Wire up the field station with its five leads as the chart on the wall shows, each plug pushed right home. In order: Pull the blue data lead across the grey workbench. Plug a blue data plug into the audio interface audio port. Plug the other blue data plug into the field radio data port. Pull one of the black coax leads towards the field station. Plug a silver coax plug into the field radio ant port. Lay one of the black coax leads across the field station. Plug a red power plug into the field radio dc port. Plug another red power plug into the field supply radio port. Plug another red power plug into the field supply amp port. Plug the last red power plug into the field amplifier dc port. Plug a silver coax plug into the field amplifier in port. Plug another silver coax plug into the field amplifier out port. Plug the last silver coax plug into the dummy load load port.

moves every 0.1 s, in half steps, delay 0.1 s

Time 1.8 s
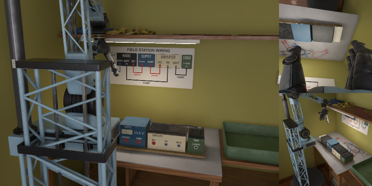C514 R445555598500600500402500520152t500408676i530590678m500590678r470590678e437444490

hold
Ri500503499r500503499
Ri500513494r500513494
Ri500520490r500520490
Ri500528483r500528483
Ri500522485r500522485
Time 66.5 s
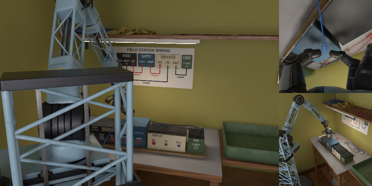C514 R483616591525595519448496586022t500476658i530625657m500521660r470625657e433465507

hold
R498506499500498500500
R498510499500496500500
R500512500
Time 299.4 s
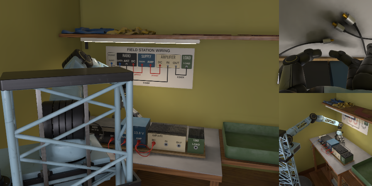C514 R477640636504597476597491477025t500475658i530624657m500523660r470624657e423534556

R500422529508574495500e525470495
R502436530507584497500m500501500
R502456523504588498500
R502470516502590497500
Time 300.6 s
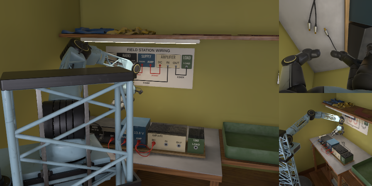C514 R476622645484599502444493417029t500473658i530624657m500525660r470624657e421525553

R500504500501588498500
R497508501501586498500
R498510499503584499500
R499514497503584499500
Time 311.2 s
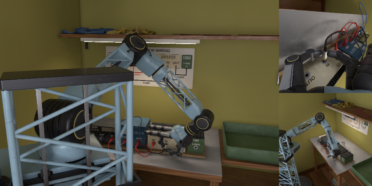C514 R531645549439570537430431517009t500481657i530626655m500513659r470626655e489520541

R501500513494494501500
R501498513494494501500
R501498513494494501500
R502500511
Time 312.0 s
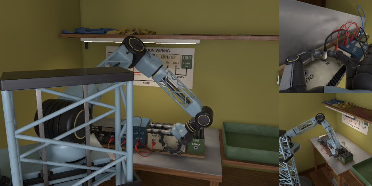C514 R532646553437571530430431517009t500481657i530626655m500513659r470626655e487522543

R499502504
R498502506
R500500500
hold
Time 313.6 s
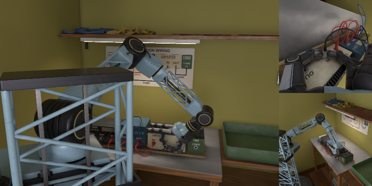C514 R533645556436571529430430517009t500481658i530626655m500513660r470626655e488523543

R506496513
hold
R504496512
hold
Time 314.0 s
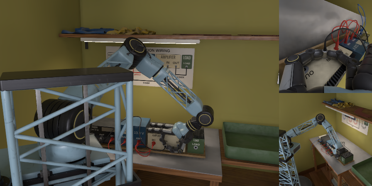C514 R533645556436571529430430516009t500481658i530626655m500513660r470626655e488524543

hold
R503496514
hold
R504496512
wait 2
R499498502500500500500t500515491m500476484
R501496503t500504498m500493497
R501494503t500499500m500500501
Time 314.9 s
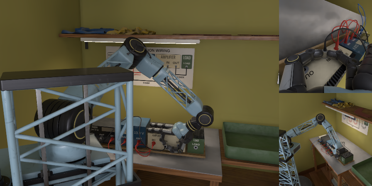C514 R533645556436571529430430516009t500481658i530626655m500513660r470626655e488523543

Rm500501500
Rt500500499
Rt500500499m500502499
Rt500497500m500504500
Rt500493500m500508500r500499501
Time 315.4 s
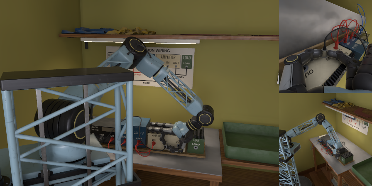C514 R533645556436571529430430516013t500478658i530626655m500515660r470626655e488523543

Rt500489501i500499501m500511500
Rt500491500
Rt500497500r500499501
hold
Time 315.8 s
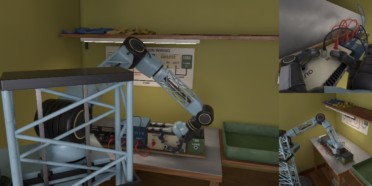C514 R533644557436571529430430515031t500471658i530625656m500524660r470626656e488523543

R501500498t500502500
R510488495t500498500m500503500
R522472488t500493500m500507500
R540444483501500496500t500490503m500510503
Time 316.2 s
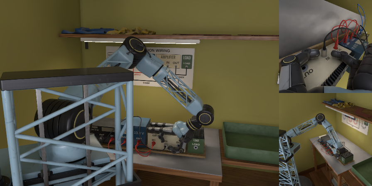C514 R535643556436571529430430516034t500470657i530625656m500528660r470625657e489522542

R548418481499500490500t500490506m500510506
R539400492496500481500t500493506
R520394510494498472500
R490410544495488468500
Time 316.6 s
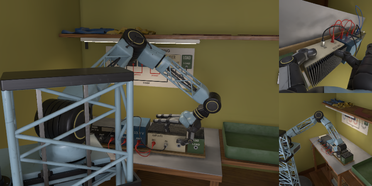C514 R543628553442576528425436516054t500460662i530625656m500538665r470625657e486512538

R473436573496480469500
R461468596499474476500
R455488602503470481500e428504522
R454498604505468484500
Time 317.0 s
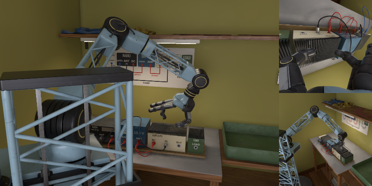C514 R538613569457588519410456504056t500459664i530625656m500539666r470625657e463502541

R452500607505468484500
R453500605508470484500
R454500604510470485500
R455500602510470485500
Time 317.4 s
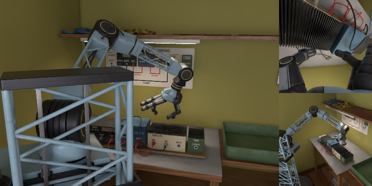C514 R530613590463592514408465483056t500459664i530625656m500539666r470625657e455505544

R454500604512470486500
R454500604513468487500
R454500604513468487500
R455500602513468487500
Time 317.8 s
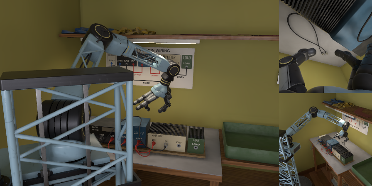C514 R520613612470595512412477459056t500459664i530625656m500539666r470625657e448509547

R454502604514470490500
R454506604515470491500
R458516601517470492500
R460544591516472494500
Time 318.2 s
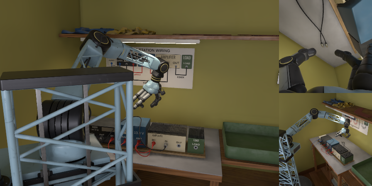C514 R510614638475596514425490435056t500459664i530625656m500539666r470625657e446519552

R467574579515476495500
R475600560512482496500
R483610541509488497500
R490600527507494500500
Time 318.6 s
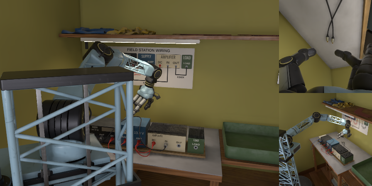C514 R503628653476596517436497423056t500459664i530625656m500539666r470625657e448531556

R494582520506496499500
R498556513
R497534508503498499500
R500516500
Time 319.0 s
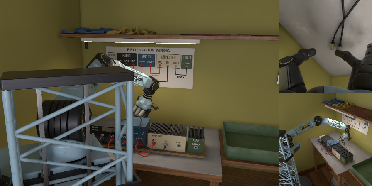C514 R501647659476595519440501420056t500459664i530625656m500539666r470625657e450544559

R501504498
hold
hold
hold
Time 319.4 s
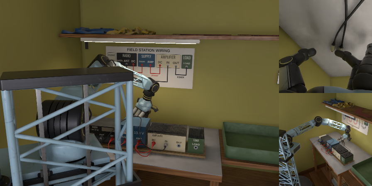C514 R501648658476595519440501420056t500459664i530625656m500539666r470625657e450544559

hold
R498502499
R496506499499498502500
R494508498498498503500
R495508497495498504500
R495508497
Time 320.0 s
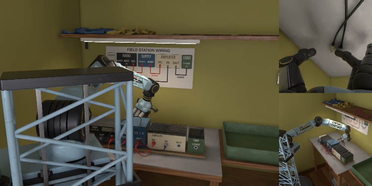C514 R500650658474595518441499419056t500459664i530625656m500539666r470625657e452546560

R496510499
R497510501
R500510500
R503510499
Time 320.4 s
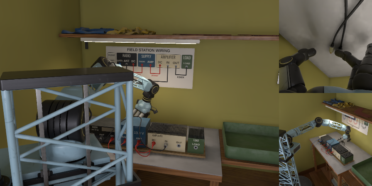C514 R499651658474595516441498419056t500459664i530625656m500539666r470625657e452548560

R500510500
R500512500
R500512500
R500512500
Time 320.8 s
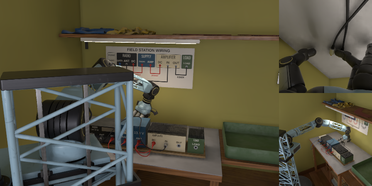C514 R500654658473595516441498419056t500459664i530625656m500539666r470625657e452549560

R498512499
R498498499
hold
R500500500
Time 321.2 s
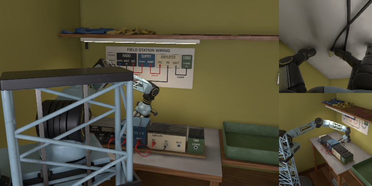C514 R500655658474595517441498419056t500459664i530625656m500539666r470625657e452549560

hold
hold
hold
R496500495
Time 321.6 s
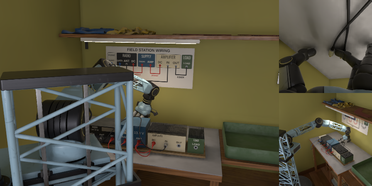C514 R500655658474595517441498419056t500459664i530625656m500539666r470625657e452550560

R492498487
R488498482
R487500484
R490500486
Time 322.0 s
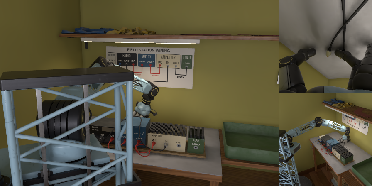C514 R498655656474595517441498419056t500459664i530625656m500539666r470625657e450547560

R492500490
R496500495
hold
hold
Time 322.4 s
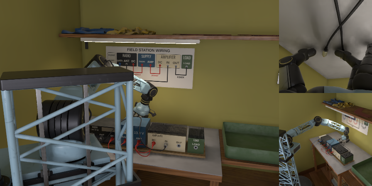C514 R497655654474595517441498419056t500459664i530625656m500539666r470625657e447545560

hold
Rt500503497m500498497
Rt500507494m500494494
Rt500510495m500491495
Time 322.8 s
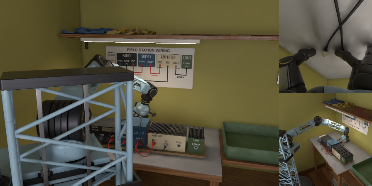C514 R497655654474595517441498419055t500460663i530625656m500538665r470625657e447545560

Rt500510496m500490497
Rm500492499
hold
Rt500492503i500499501m500499499
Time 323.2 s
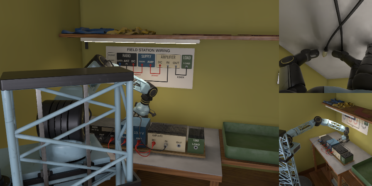C514 R497655654474595517441498419034t500470657i530625656m500528660r470625657e447545560

Rt500502501m500499500
hold
Rt500505499
hold
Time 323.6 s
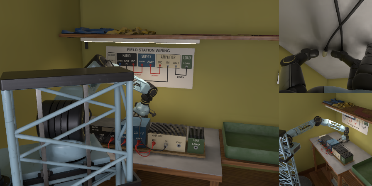C514 R497655654474595517441498419032t500470659i530624657m500526660r470625657e447545560

hold
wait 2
R498500499499502502500
R496502499498508503500
R494506501496512502500
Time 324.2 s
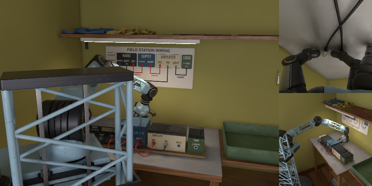C514 R496655654473595516441497419029t500473658i530624657m500525660r470625657e447545560

R492508502496514502500
R493508503496512502500
R497510501
R500514500
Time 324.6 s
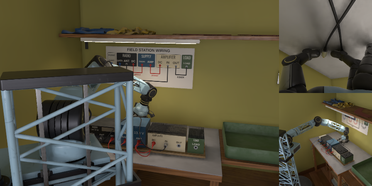C514 R495656654473595516434494425029t500473658i530624657m500525660r470625657e447546560

R497516501
R498498499
hold
hold
